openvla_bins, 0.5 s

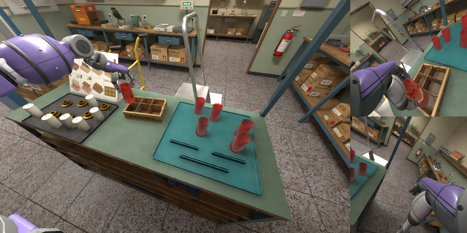R 503 142 144, 0 70 72, 55 -60 58, 96, tips 15 -12 123, 21 106 124, 4 106 125, -13 107 122. L -245 -144 580, 0 70 72, -67 53 -52, 47, tips 16 -15 124, 24 -76 125, 7 -77 125, -10 -43 56. Base. Camera 509, 0 -70 -72

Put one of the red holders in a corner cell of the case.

128 128 128 128 128 128 255 128 128 128 128 128 128 128 128 128 128 128 128 129 172 174 126 128 128 84 128 128 128 128 128 128 128 128 128 128 128 128 128 128 128
